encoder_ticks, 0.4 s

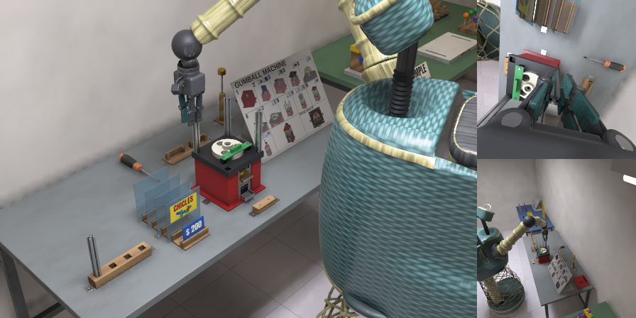R joints 145 26 27 112 -47 -55 -29, 682 -190 279, 0 -1 -100, 95 -32 0, 15. Torso joints 597. Base. Camera -139 1202 1191, 36 -75 -55, -90 -43 0
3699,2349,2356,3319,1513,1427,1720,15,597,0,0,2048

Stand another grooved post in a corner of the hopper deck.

3695,2353,2354,3321,1511,1437,1719,0,597,0,0,2048
